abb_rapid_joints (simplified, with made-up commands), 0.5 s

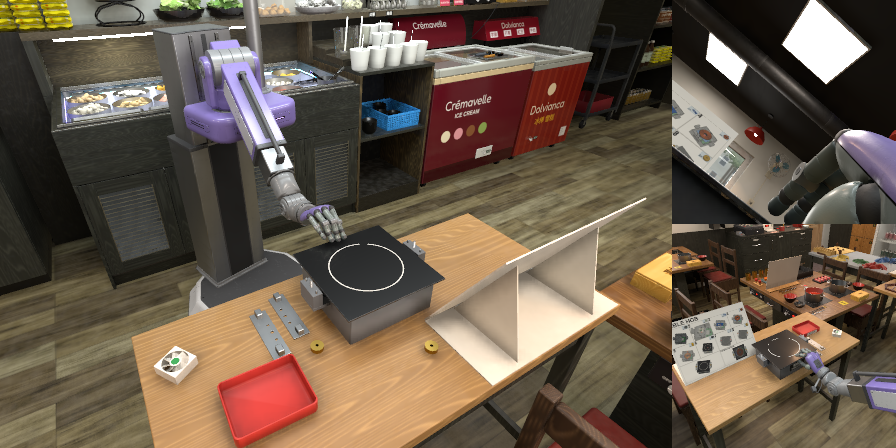R joints 15 55 62 0 47 0, 708 -154 94, 88 -23 -42, 41 -11 91, 19, tips 15 30 122, 21 65 123, 4 65 122, -12 65 120, -28 67 108. Torso joints 706. Base. Camera 1285 -742 668, -60 59 -54, 71 71 0
MoveAbsJ [14.5,55.4,62.5,-0.1,46.6,0.1], v10, fine, tool0;
g_MoveTo 19.2;
Set_thumb [15.3,30.4,122.5];
Set_index [21.1,64.7,122.9];
Set_middle [4.2,64.6,122.5];
Set_ring [-12.4,65.2,119.5];
Set_little [-27.5,66.7,108.1];
Set_torso [706.2];
Set_base [0.0,0.0,0.0];

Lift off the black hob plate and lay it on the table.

g_MoveTo 4.5;
Set_thumb [15.4,38.1,121.9];
Set_index [21.1,59.7,122.2];
Set_middle [4.2,56.5,122.9];
Set_ring [-12.4,56.4,119.5];
Set_little [-27.9,53.9,107.0];
